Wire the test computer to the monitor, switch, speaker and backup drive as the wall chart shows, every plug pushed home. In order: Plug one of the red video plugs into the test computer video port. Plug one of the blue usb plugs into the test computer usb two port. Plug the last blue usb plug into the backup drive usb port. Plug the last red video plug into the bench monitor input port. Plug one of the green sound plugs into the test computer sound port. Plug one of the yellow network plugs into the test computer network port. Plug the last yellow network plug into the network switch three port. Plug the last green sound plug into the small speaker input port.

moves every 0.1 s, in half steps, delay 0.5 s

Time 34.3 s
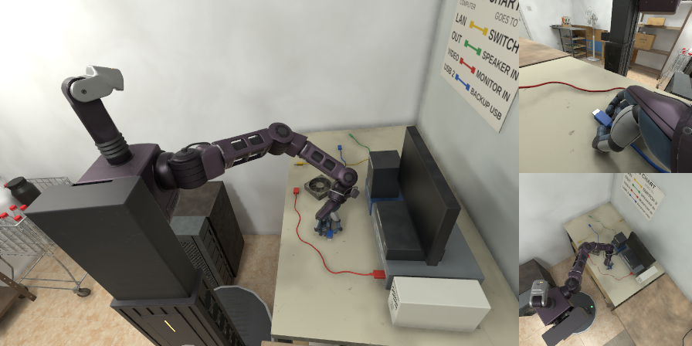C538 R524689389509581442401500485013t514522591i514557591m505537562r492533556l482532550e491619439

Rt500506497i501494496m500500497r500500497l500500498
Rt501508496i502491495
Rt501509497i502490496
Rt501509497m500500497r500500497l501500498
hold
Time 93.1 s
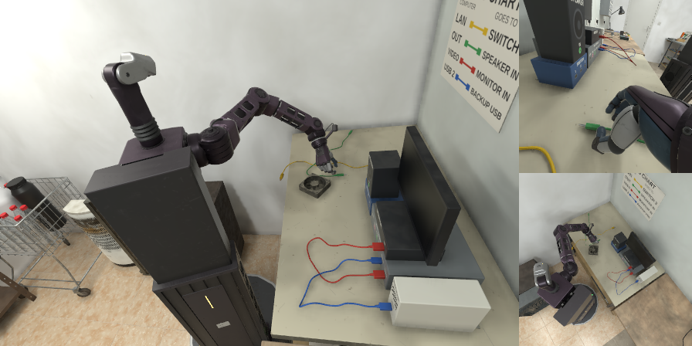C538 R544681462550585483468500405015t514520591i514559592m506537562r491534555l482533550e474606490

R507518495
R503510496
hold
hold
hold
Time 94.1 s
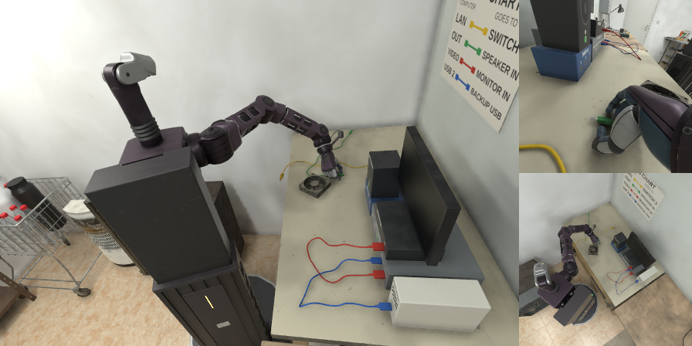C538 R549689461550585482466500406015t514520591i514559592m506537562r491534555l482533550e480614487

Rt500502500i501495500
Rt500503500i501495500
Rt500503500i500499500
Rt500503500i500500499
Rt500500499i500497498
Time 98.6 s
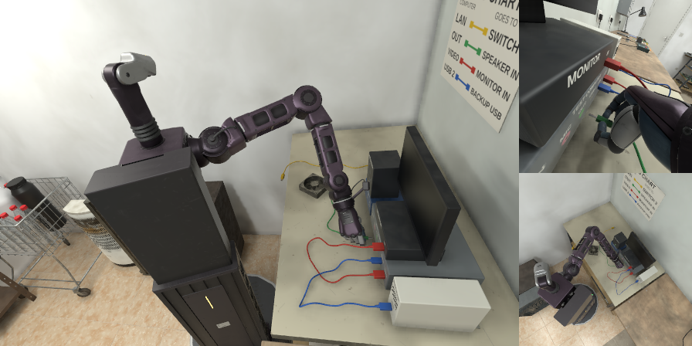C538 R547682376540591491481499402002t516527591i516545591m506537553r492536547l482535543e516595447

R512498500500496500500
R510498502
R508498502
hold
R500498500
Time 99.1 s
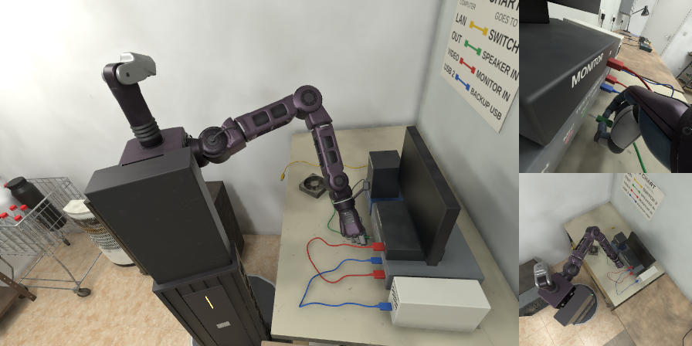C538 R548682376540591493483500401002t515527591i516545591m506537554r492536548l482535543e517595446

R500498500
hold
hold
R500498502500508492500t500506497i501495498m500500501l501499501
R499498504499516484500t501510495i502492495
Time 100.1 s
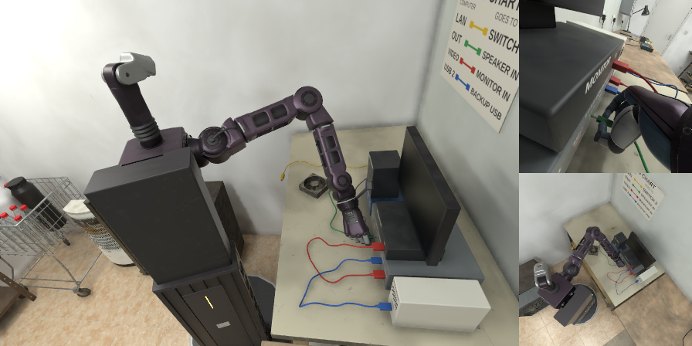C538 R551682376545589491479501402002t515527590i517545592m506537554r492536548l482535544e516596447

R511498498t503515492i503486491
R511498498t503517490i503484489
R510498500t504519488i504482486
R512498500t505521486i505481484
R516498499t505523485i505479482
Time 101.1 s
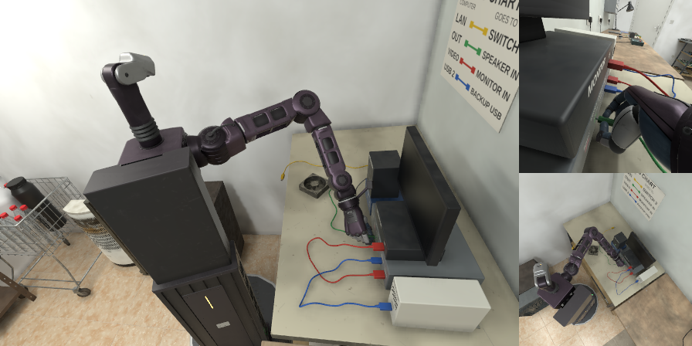C538 R553682376551585486470502405001t513528590i516546592m506538552r492536547l482535543e516600450

R502500500500494500500
R495498503500490500500
R493498503
hold
hold
Rt504518489i504483486
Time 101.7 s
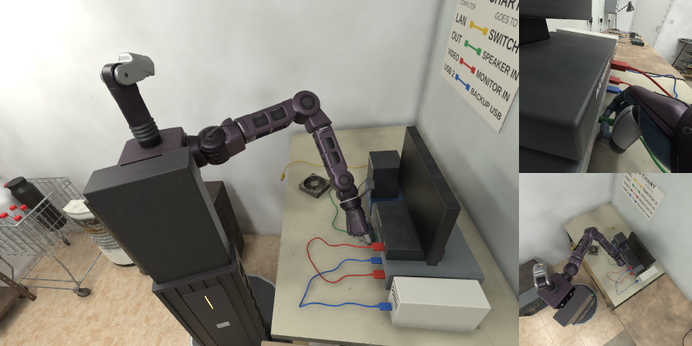C538 R554682376551585485470502405001t512529590i516546592m506538552r492536547l482535543e516601449

Rt501506497i501493496
Rt500499500i500501500
R498498502t500497500i500503500
Rt500495500i500505500
Rt499487501i498515499m500499504r500498502l500498502
Rt500491500i498516499m500499505r500498503l500499502
Rt500496499i498509499m500498507r500498505l500498505
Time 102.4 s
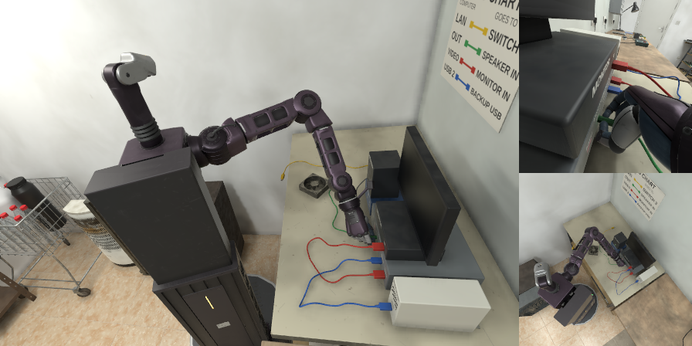C538 R554682376552585488474502403001t514529590i516546592m506538552r492536547l482535543e516600449

Rt501501499i500501500m500499506l500499503
Ri500497500
Rm500500503r500500502l500500501
Ri500499500l501500501
R496494501r500500502l501500501
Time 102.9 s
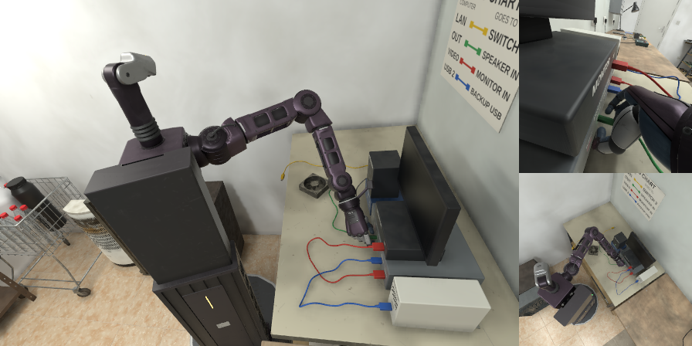C538 R554682376552585488474502403018t513518591i514560592m506537556r492535549l482534544e516600449

R487480504m499501501r500500502l500500501
R476462508500502500500l500500502
R465454522502508500500
R458458539504518499500
R455474563511534498500
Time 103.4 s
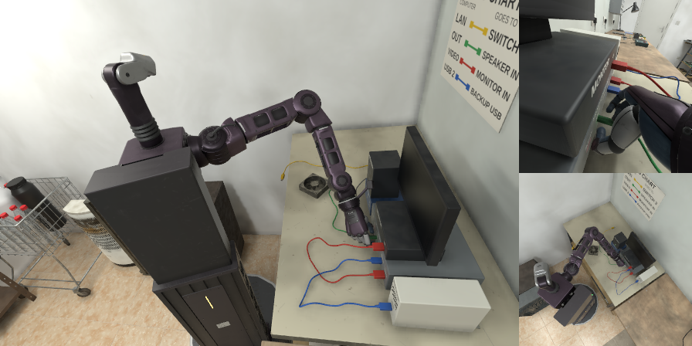C538 R554682376552585488474502403017t514519590i514560591m506536562r492534553l482533548e516600449

R453492585515550499500
R451502596515556497500
R450504598515558495500
R451504594513560496500
R454504593511562498500
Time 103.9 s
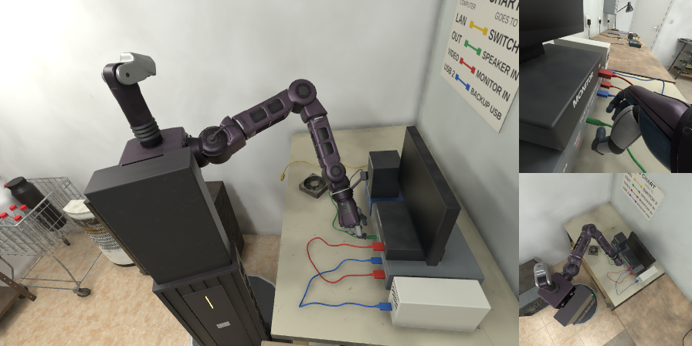C538 R548673380551585486469503405017t514519590i514560591m505537563r492534555l482533550e513591454

R455506587506562499500e468512537
R455506583504562503500
R457504577503560505500
R459504578501562504500
R459504574501562504500
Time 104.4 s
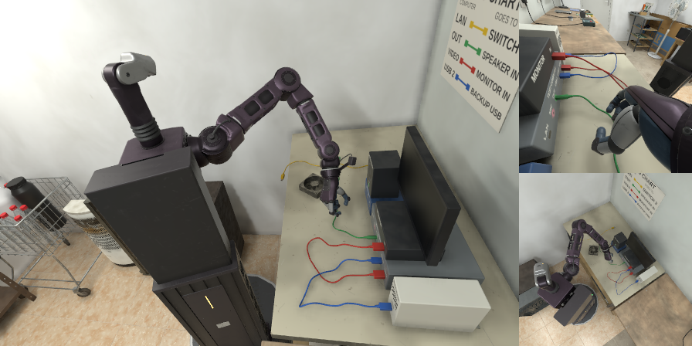C538 R536673402545585473429516431017t514519590i514560591m505537563r492534555l482533550e502585467

R460504572503562505500
R462502570503562505500
R466500569504562503500e515492485
R468500569504562501500e526476468
R469500567502562500500e533464454
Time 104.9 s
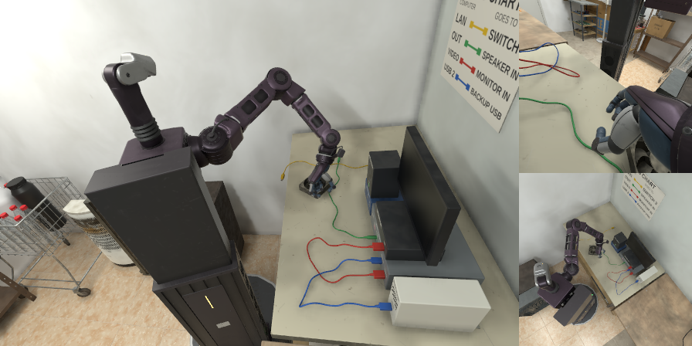C538 R525674423525587457404516477017t514519590i514560591m505537563r492534555l482533550e496587474

R471498564502562500500e528472459
R471496564502562500500e515480474
R469496563502562500500
R471498564504562501500
R475500564504562503500
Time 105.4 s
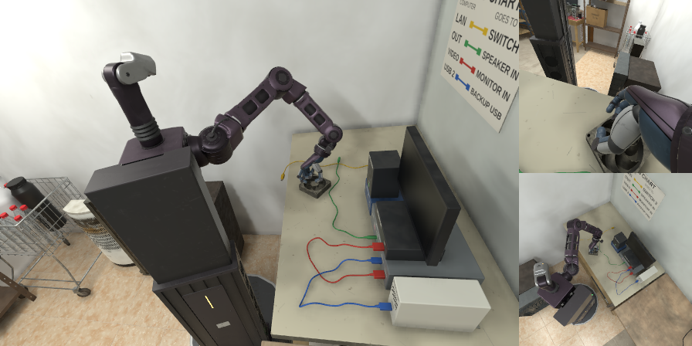C538 R515674441498588452406514530017t514519590i514560591m505537563r492534555l482533550e498585472

R481504566506562503500
R485508566507560503500
R489510567509560504500
R489512567510560502500
R491512568510560502500
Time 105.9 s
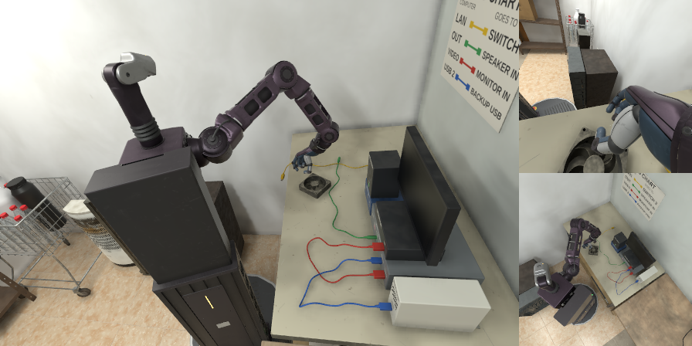C538 R508673458473588461435513575017t514519590i514560591m505537563r492534555l482533550e500579466

R489510565510558500500
R491510559510554500500
R491508545508542500500
R494506531504528499500
R495502515502514498500
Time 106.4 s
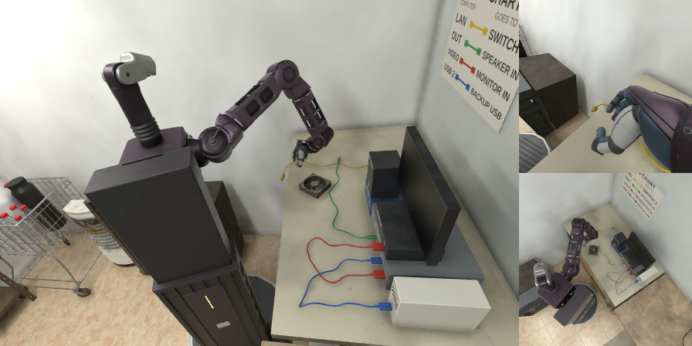C538 R504676476455588486483507598017t514519590i514560591m505537563r492534555l482533550e502577464

R497500506
hold
hold
hold
R487502504494500491500
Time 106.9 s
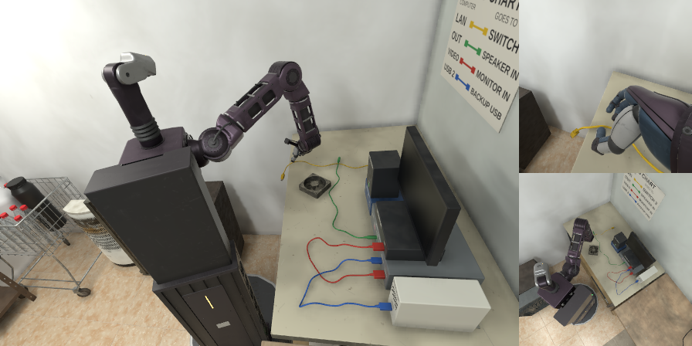C538 R503678491454588511524500597017t514519590i514560591m505537563r492534555l482533550e503577461

R474504509485500483500
R460504515478500475500
R456504516475500473500
R454506516473500470500
R452508515474502468500
R454510516476506467500e360504583
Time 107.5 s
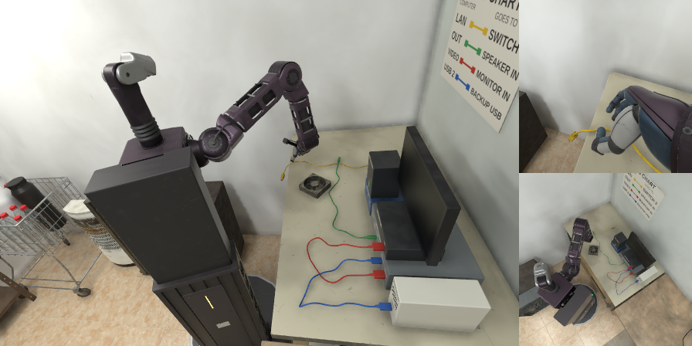C538 R502679492456589511526501596017t514519590i514560591m505537563r492534555l482533550e503576462

R457514514476506467500e338524581
R463522513478508467500e330546569
R471530513478510467500e336564550
R482538511480510468500e351578532
R486544508482510466500e377582517
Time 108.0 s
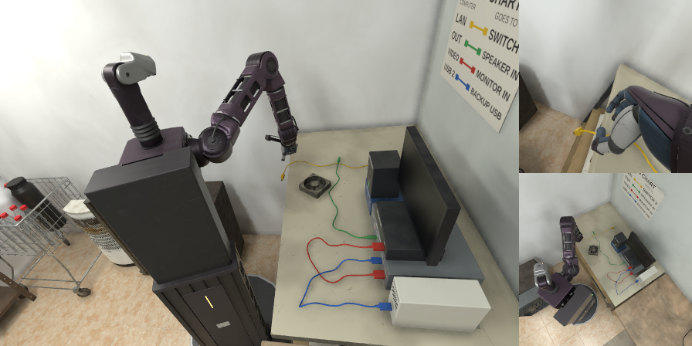C538 R493680495478597491529515595017t514519590i514560591m505537563r492534555l482533550e483570477

R491548506484512464500e403580506
R493550507486514465500e411586497
R493552507486514465500e407600486
R493550507490514466500
R493540505494512470500
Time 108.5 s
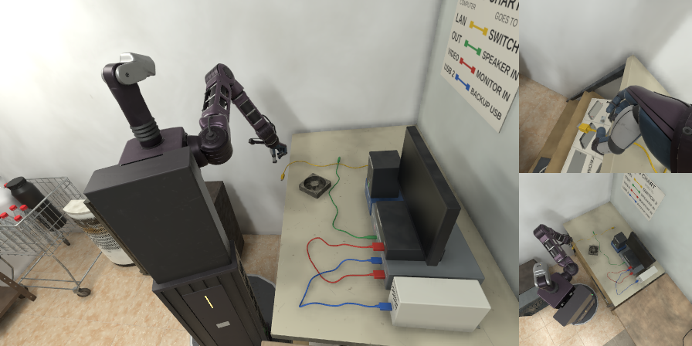C538 R486687498505596471542524588017t514519590i514560591m505537563r492534555l482533550e442582493

R495528503496508479500
R498516500498504487500
hold
hold
hold
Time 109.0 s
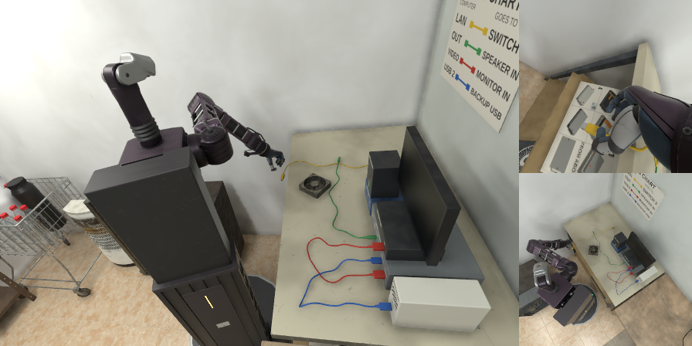C538 R485700500528586457558520579017t514519590i514560591m505537563r492534555l482533550e419605492

hold
hold
R500498498
hold
hold
R500498500
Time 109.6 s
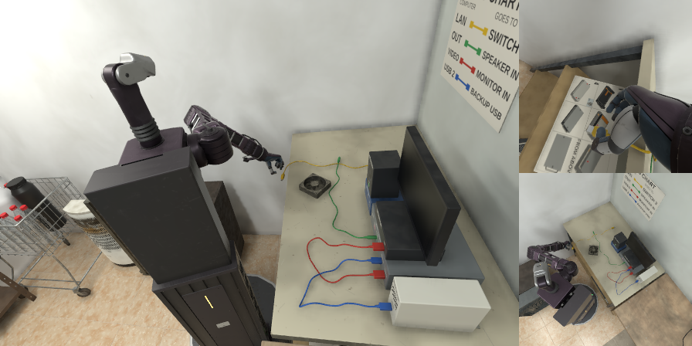C538 R484704500535582454563515576017t514519590i514560591m505537563r492534555l482533550e414613489

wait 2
R505504487499500496500
R511508476499500494500
R514510472499500494500
R515510474
R514510480500500498500
R513508484e499524494
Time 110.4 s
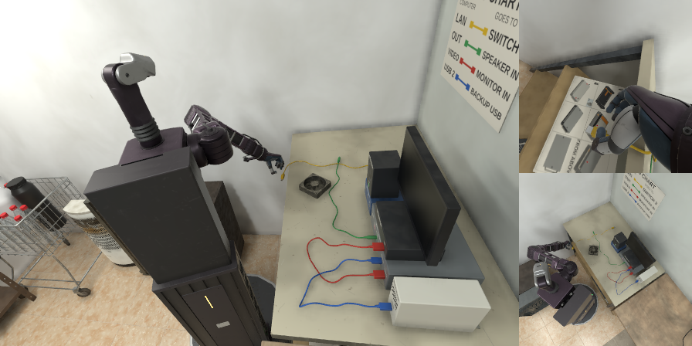C538 R485704500535582454563515576017t514519590i514560591m505537563r492534555l482533550e414613489

R508504489
hold
hold
R498500498
hold
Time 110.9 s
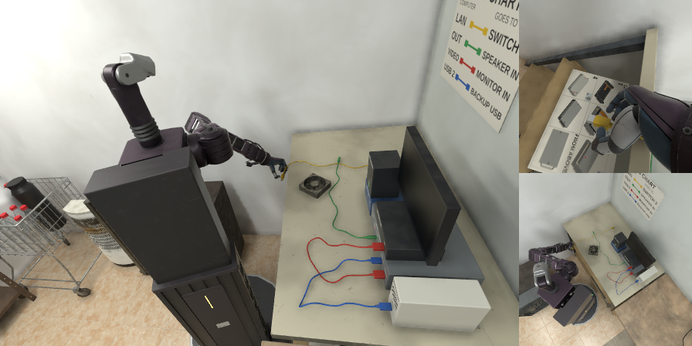C538 R489707494538580454564513576017t514519590i514560591m505537563r492534555l482533550e413619487

R498500498498500500500
R498498500496500499500
R498498500494498497500
R500498498494496497500
R498500498492496498500
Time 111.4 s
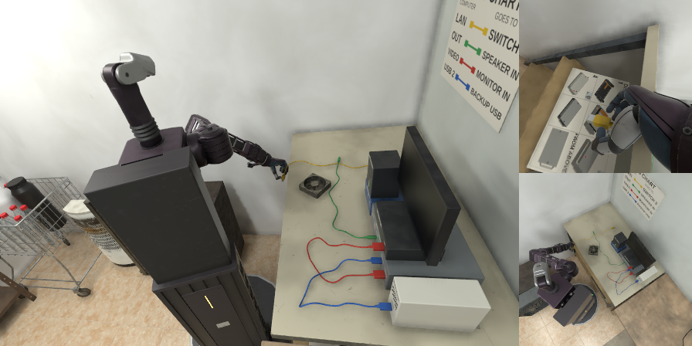C538 R490707493538580454564513576017t514519590i514560591m505537563r492534555l482533550e412621487

R498500498492498498500
R500498498492498498500
R498498498494496497500
R498498498494496497500
R498500498492496498500
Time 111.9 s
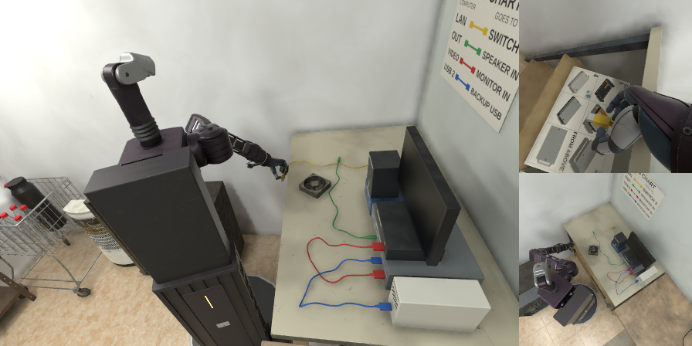C538 R490707493540578451563516576017t514519590i514560591m505537563r492534555l482533550e413621487

R498500498494498499500
hold
hold
hold
hold
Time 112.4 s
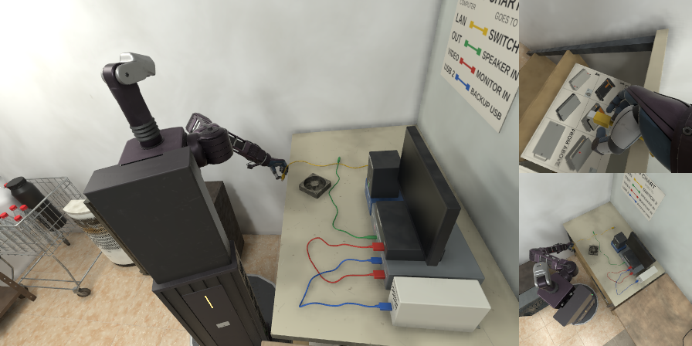C538 R490707493542574447561519577017t514519590i514560591m505537563r492534555l482533550e413620488

R500498498500500498500t501505500i501495500
R502498498501500496500
Ri500495500
Rt500502500i500495500
Ri500495500
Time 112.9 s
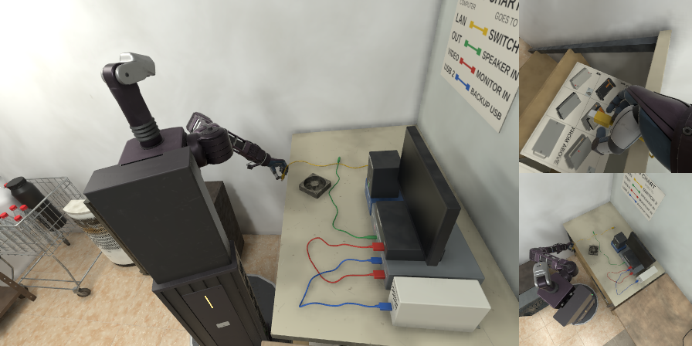C538 R490707493543573446561521577017t514519590i514560591m505537563r492534555l482533550e414620488

Rt500497500i501495500
Ri501495500
Rt500497500i501495500
Ri500495500
Ri500495500
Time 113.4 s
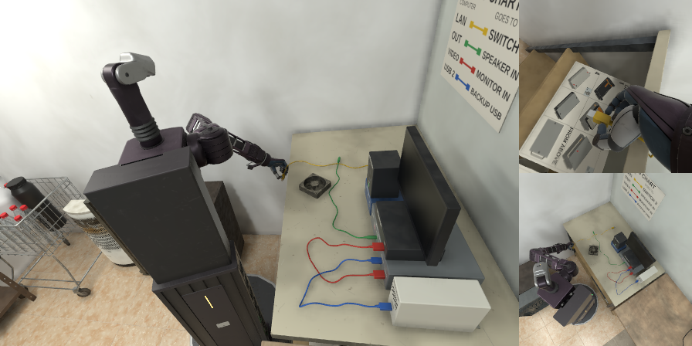C538 R490707493544572446561520577009t515524590i515554592m505537562r492534555l482533550e414621488

R498490498501496504500i500495499
R495476495505492515500t500502500i501498499
R493458495509486526500t500507498i501495496m500500498r500500498l500500499
R491446494512482533500t501512496i502491494m501500497l500500498e511442514
R493440495513480537500t501511495i502489492r500500497l501500498e536426523
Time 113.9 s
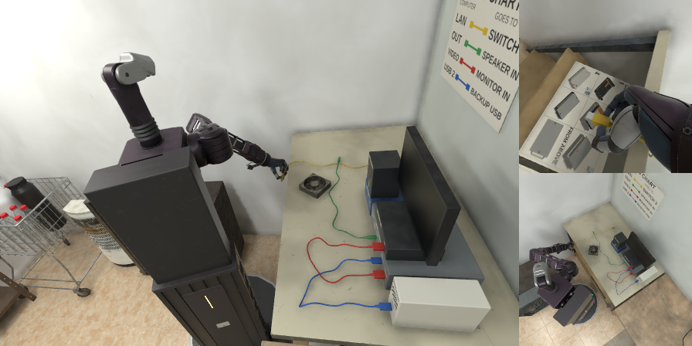C538 R490707493544572446561520577009t515521590i516547592m505537563r492534555l482533550e413621487

R493440493517478540500t501511495i503486491m500500497l501500498
R496444491519476540500t500511495m500500497r500500498l501500498e592402530
R498446487518474542500r500500498l500500498e617400527
R500450488518472544500i503486491m500500497r500500498l500500498e623416516
R503452486516472544500e615436504
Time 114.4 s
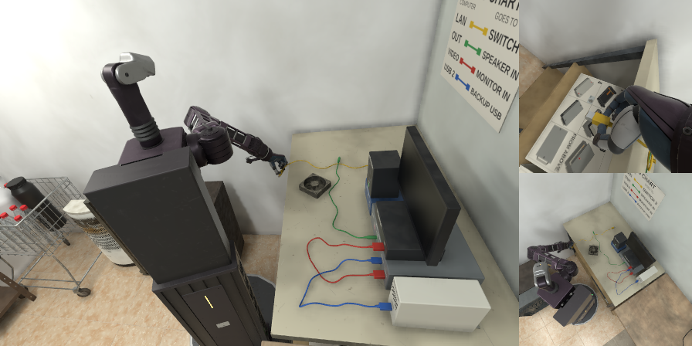C538 R489699493535583456548524584005t515524591i515547592m505537560r492534554l482533549e414614489

R503452486516472544500m500500498r500500498l500500498
R505454487516474544500m500500498r500500498
R505456485516474546500e623454475
R507456485516476546500e632448458
R507460487514480541500m500501499r499501499l500501499e622452448
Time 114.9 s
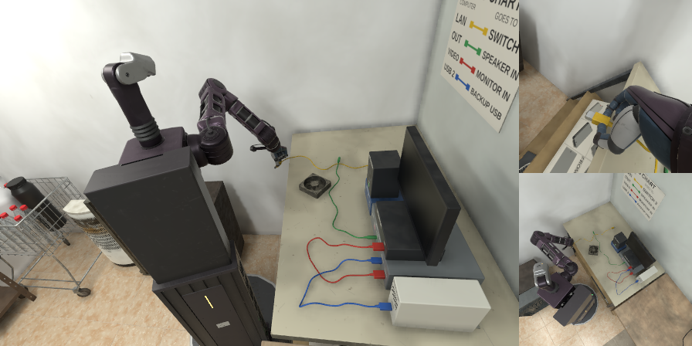C538 R487686491510596476519522596005t515524591i515547593m505537556r492533551l482533546e435592494

R504468489510486532500e597464450
R502480492506490520500e562480465
R499490496502496509500e532492482
Rr500501499l500501499
hold
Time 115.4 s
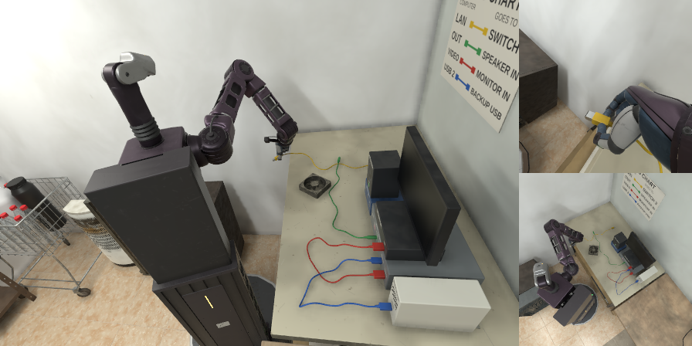C538 R487674489477597489491509599005t515525591i515547593m505537554r492533549l482533544e464579489

R498500500500500500500
hold
hold
R498500500
hold
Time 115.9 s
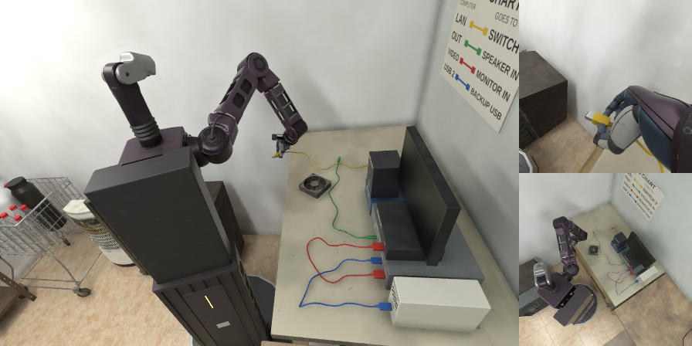C538 R488671488465593491484504599005t515524591i515547593m505538553r491535547l482535543e478573482

R498500500
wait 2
R506488481498488502500e517492485
R514476458497474506500e534482470
R524464437495460507500e548472454
R529458424492452509500e551466447
R530456416488448508500e548466442
R530454416489446506500e539468444
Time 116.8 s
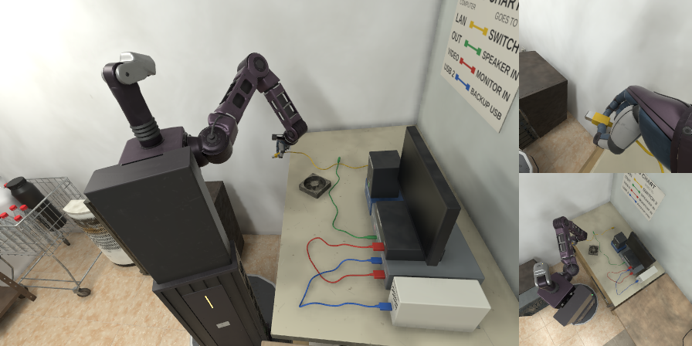C538 R488671487465593491483504599005t515524591i515547593m505538553r491535547l482535542e478574482

R530454416487446506500e530472451
R529454416487446506500e520476459
R523462411487444504500e512480468
R519470404489444504500e505488483
R509482400493448505500e503494493
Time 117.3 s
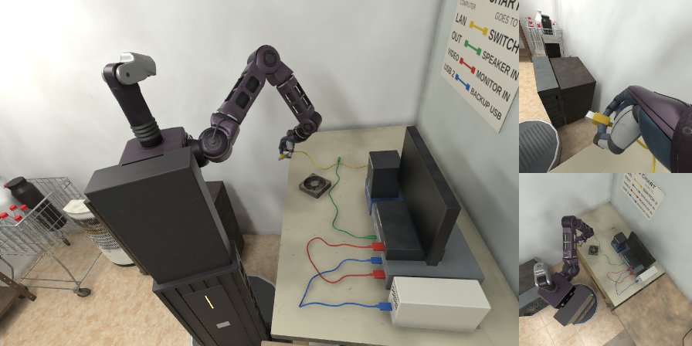C538 R494661469467590472448507585005t515524591i515547593m505538553r491535547l482535542e488566470

R500494396495452505500e502502498
R492506395497456506500e503510505
R488510394497458506500e507514503
R486512393497458507500e515514497
R486514393497458507500
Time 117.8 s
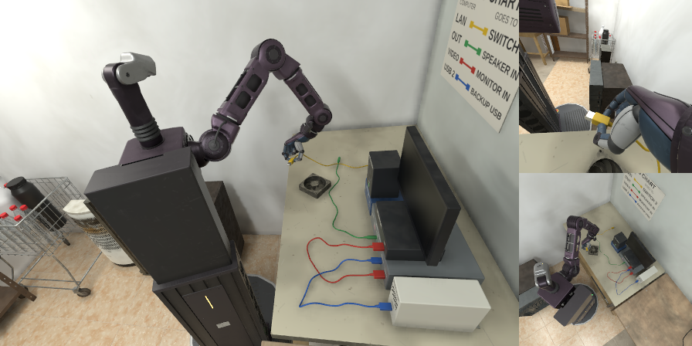C538 R501652446482585451415511551005t515524591i515547593m505538553r491535547l482535542e493560460

R486516393497460506500
R486514393497460506500
R486514395497460506500
R486514393495458505500
R488514396495456505500
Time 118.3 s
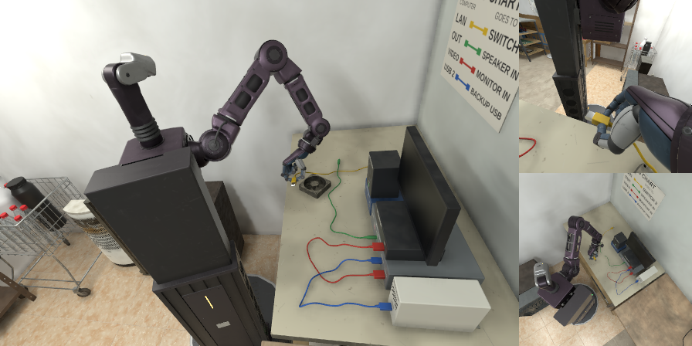C538 R500654419497584446401506516005t515524591i515547593m505538553r491535547l482535542e494561459

R494516405495454505500
R522522439497450504500
R551526479502448502500
R573530514504446501500
R583532532504446501500
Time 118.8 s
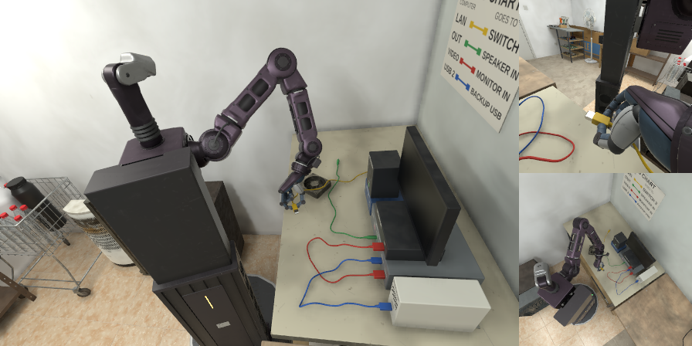C538 R497658392512583445402501480005t515524591i515547593m505538553r491535547l482535542e501567457

R586532539504448501500
R588532541506448503500
R588532541506446503500
R588532539506448503500
R581530534504454503500
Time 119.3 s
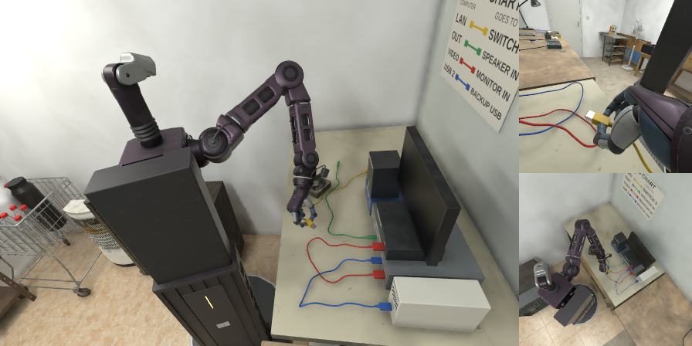C538 R511666384533584457423498436005t515524591i515547593m505538553r491535547l482535542e504580462

R574528527504462503500
R564528515502474502500t499511494r500501500
R554528504500486500500
R543526498498492500500
R535520499
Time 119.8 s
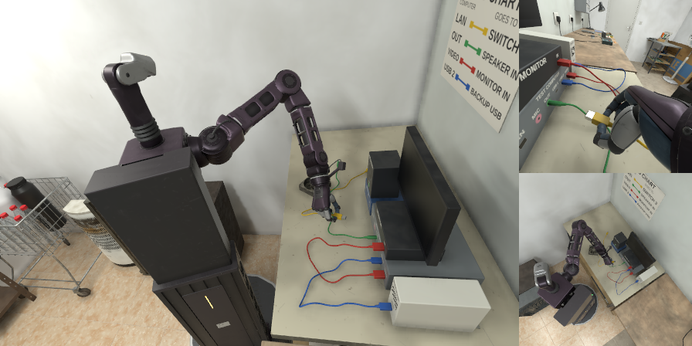C538 R532674394544587477455499411005t515524591i515547593m505538553r491535547l482535542e503588467

R518512499
R504504499500500500500
R498498500
hold
hold
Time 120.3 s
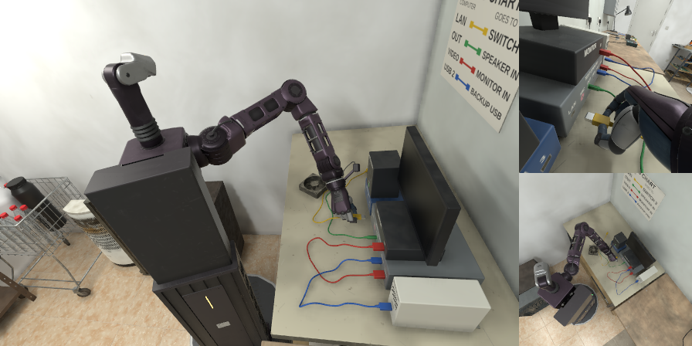C538 R548682396546587485471498404005t513525591i515547593m505538553r492536547l482535542e507596464

R502498500498504498500
R506496501499510496500
R508494500499512494500
R508496500499510494500
R506496499499506496500
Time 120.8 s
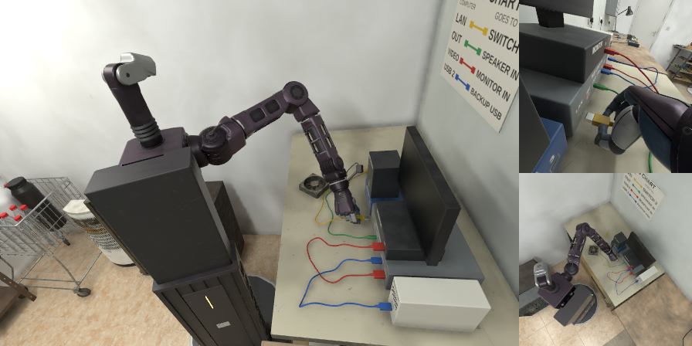C538 R549682396546588485471498404005t513525591i515547593m505538553r492536547l482535542e508597463

R504498499
R502498500
R502498502
R502498500498492500500
R501498496498486500500
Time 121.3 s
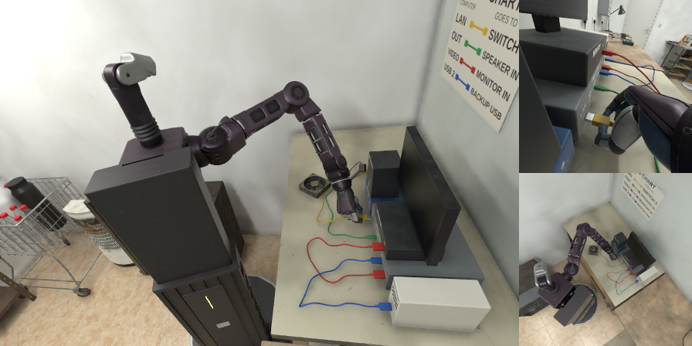C538 R551681396548586480464499407005t513525591i515547593m505538553r492536547l482535542e508596462

R501500494500482500500
R503500494500482500500
R503498496500488500500
R500498498500494500500t502510494
hold
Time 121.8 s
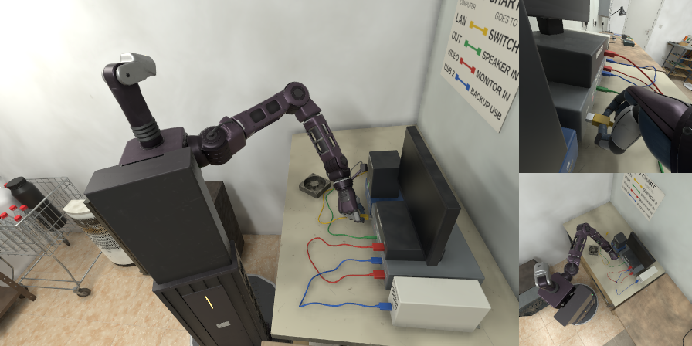C538 R552681396549585481467498406005t513525591i515547593m505538553r492536547l482535542e508597462

hold
R500500502502506498500t503513493i504483488
R500500502503510496500t504520488i506477481l500500501
R500500502503512494500t504522486i506476479
R500498502503512494500t504524485i506474478
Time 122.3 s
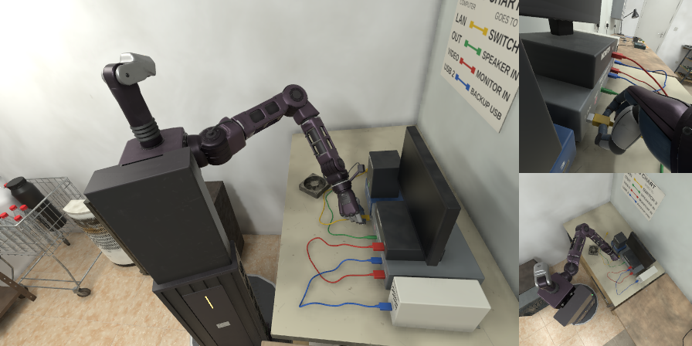C538 R553681395550585486477498403005t513525591i515547593m505538553r492536547l482535542e507600464

R504498501
R508498500t505524484i507474477
R513500498
R513500498
R515500499
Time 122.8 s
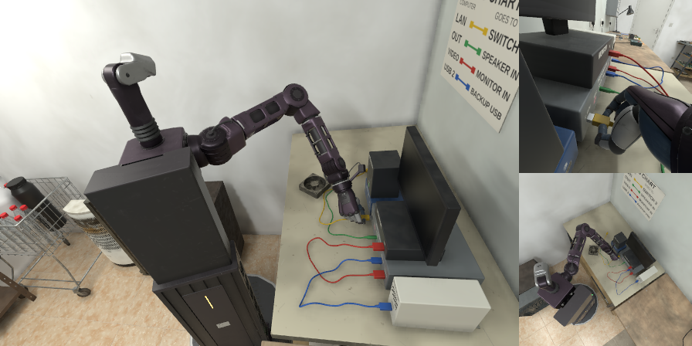C538 R553681395551584484471500404005t513525591i515547593m505538553r492536547l481535543e508599464

R516500499
R518500499
R520500500
hold
Rt507521486i507473476l500500499
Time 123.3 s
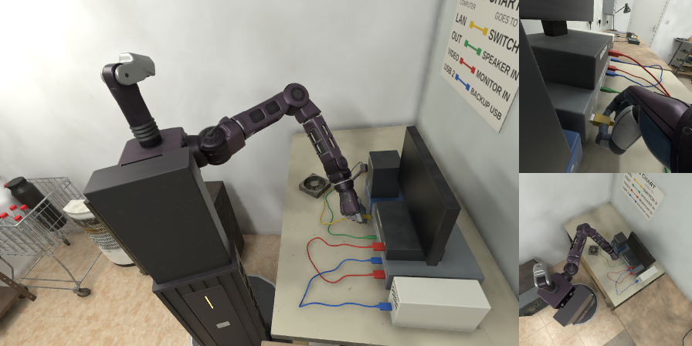C538 R554681395552584484469501405004t512526591i515548594m505538553r492536547l481535543e509598462

R512502500
hold
hold
R504502501500496498500
R496502501500492498500
